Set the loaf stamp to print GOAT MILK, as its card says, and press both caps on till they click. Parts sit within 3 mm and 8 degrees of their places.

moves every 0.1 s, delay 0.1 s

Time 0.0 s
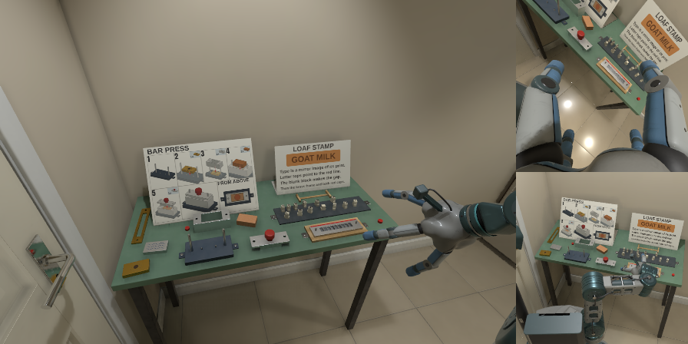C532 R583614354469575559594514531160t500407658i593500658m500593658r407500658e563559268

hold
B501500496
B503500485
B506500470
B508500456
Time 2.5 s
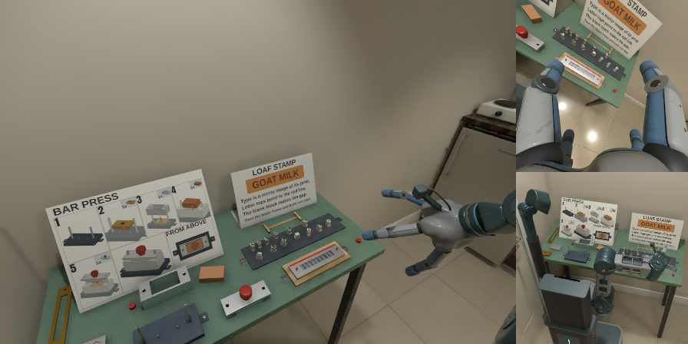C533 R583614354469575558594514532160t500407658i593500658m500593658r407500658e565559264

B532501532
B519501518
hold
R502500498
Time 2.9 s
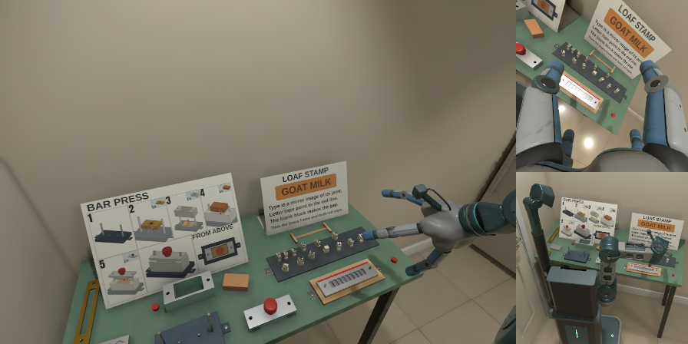C533 R583614354469575558594514531160t500407658i593500658m500593658r407500658e563559267

hold
hold
hold
hold
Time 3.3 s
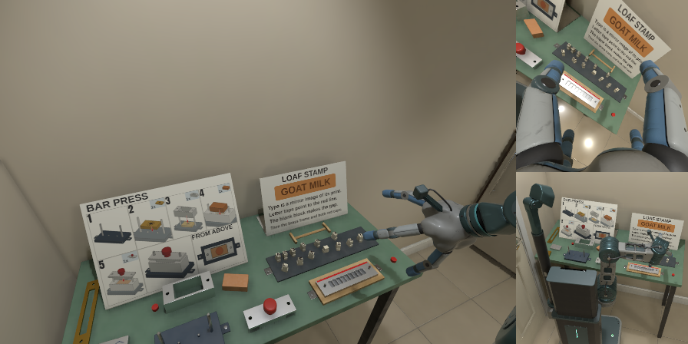C532 R583614354469575559594514531160t500407658i593500658m500593658r407500658e563559268

Ri502500499r498500499
Ri509500496r491500496
Ri515500492r485500492
Ri521500488r479500488
Ri517500489r483500489
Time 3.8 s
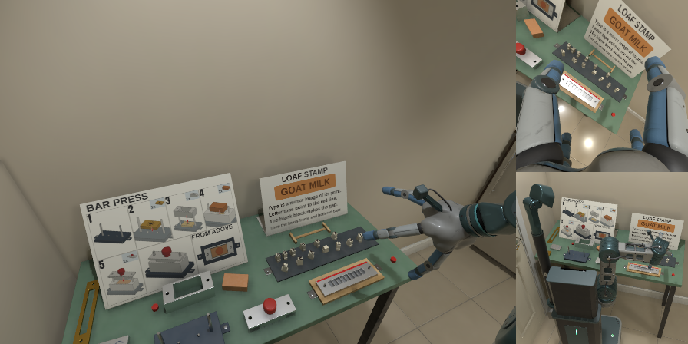C532 R583614354469575559594514531160t500407658i603500653m500593658r397500653e563559268

Ri514500490r486500490
Ri511500491r489500491
hold
hold
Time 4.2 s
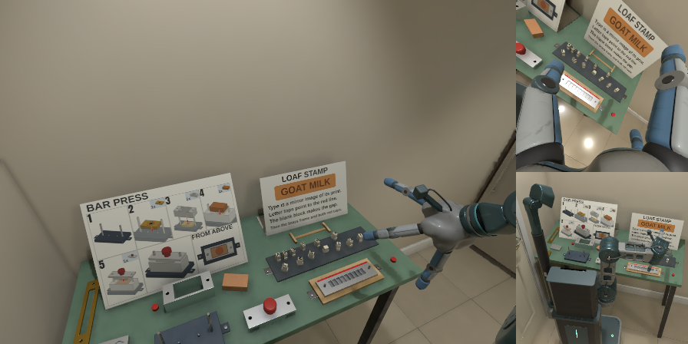C532 R583614354469575559594514531160t500407658i621500641m500593658r379500641e563559268

Rt500510500m500490500
R499500501500501500500t500512500m500488500
R497502503499502500500t500511500m500489500
R494504505499503501500t500511499m500490499
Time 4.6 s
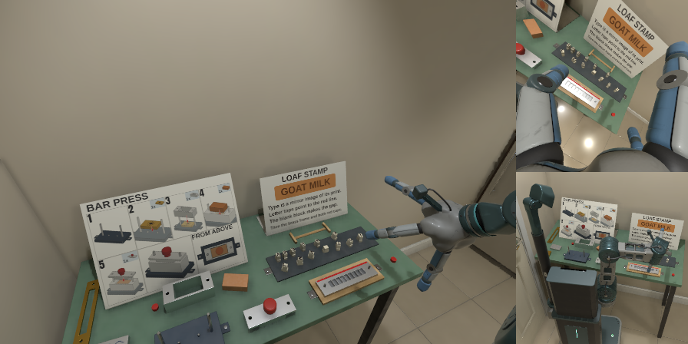C532 R583614354470575559594514530147t500417658i624500638m500584658r376500638e563559268

R491507507498504502500t500511500m500489500
R489509508498505502500t500511500m500489500
R488512510498507501500t500512500m500489500
R488514510498507501500t500511500m500489500
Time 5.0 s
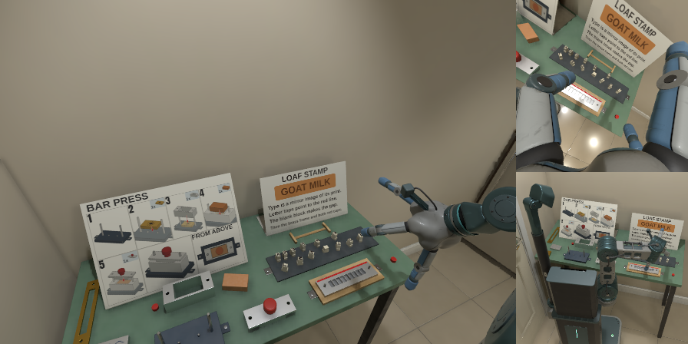C532 R579618357472576559596517524122t500430658i624500638m500571658r376500638e560559268

R487515510498507502500t500511500m500489500
R488515510498507502500t500512500m500489500
R488514510498507501500t500512500m500489500
R487514510498507501500t500512500m500488500
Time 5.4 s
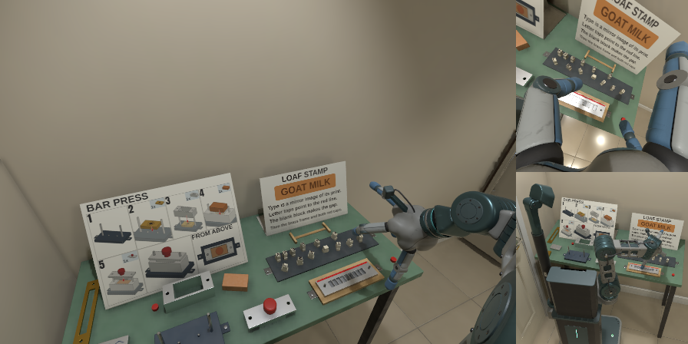C532 R574624362476577559597521513094t500445658i624500638m500559658r376500638e556559267

R487514510498507502500t500512500m500488500
R488515510498507502500t500512500m500488500
R488515509499507501500t500513500m500487500
R488515509499507501500t500513500m500487500
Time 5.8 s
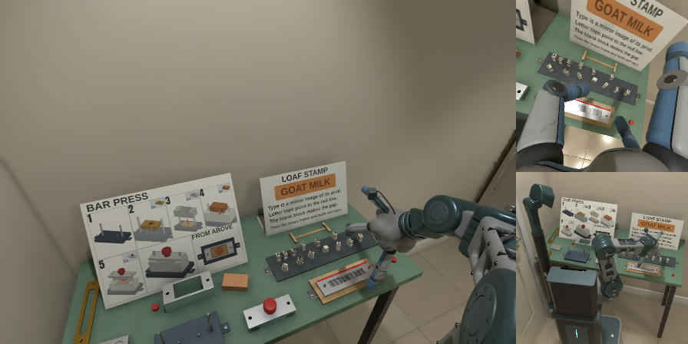C532 R569631366480578559597524502065t500461658i624500638m500545658r376500638e554559268

R491514507499505501500t500513500m500487500
R494513506499504501500t500506500m500487500
R496511503t500506500m500488500
R497508501500501500500t500508497i499500501m500489496r502500501
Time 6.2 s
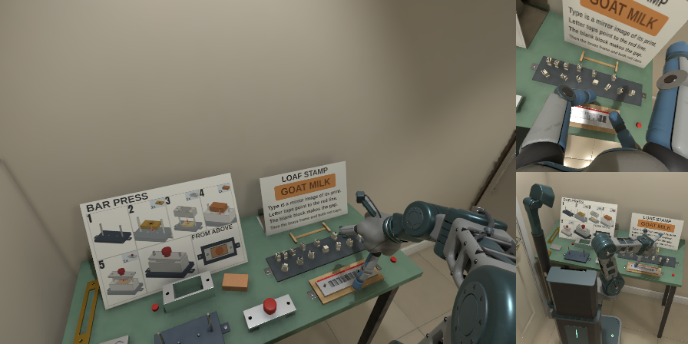C532 R566637369483578559597525495036t500474658i624500638m500529658r376500638e553560269

R499505500t500503499i501500500m500495499r499500500
Rt500508496i498500502m500487494r502500502
Rt500498501i501500500m500502501r499500499
R500500500t500505498i498500502m500492496r503500502
